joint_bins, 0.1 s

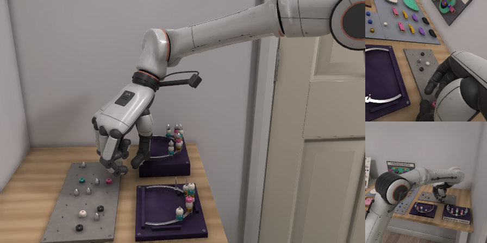R joints 47 28 80 16 79 -111, 577 -364 42, -1 0 -100, 89 45 0, 3, tips 24 49 155, 25 85 157, 9 62 105, -14 58 93, -31 55 85. Torso joints 329. Base. Camera 737 351 440, -35 -87 -36, -93 37 1

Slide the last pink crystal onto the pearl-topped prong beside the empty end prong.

128 141 110 123 137 125 5 128 128 128 128 128 128 128 128 128 128 128 128 128 128 128 128 128 128 128
